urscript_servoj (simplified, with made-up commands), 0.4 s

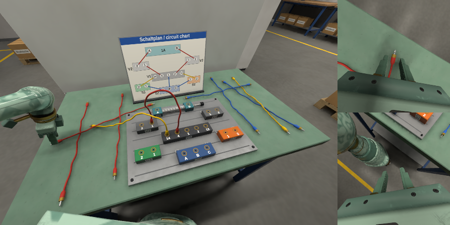R joints 118 128 -94 134 152 -117 -19, 214 -418 180, 15 41 -90, 94 -34 1, 34. L joints 65 81 -75 100 109 -111 4, 363 531 35, -19 25 -95, 80 61 0, 32. Torso joints 342. Base. Head 6 47. Camera 143 8 498, 67 7 -74, 11 -99 0
right: servoj([2.0620, 2.2264, -1.6466, 2.3399, 2.6455, -2.0471, -0.3382])
right: rq_move(176)
left: servoj([1.1406, 1.4101, -1.3028, 1.7503, 1.8970, -1.9437, 0.0771])
left: rq_move(182)
set_torso([0.342])
set_base([0.000, 0.000, 0.0000])
set_head([0.1062, 0.8263])

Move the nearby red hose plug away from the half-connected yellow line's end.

left: servoj([1.1197, 1.4044, -1.3071, 1.7358, 1.8750, -1.9020, 0.0522])
left: rq_move(181)
set_base([0.000, 0.000, -0.0001])
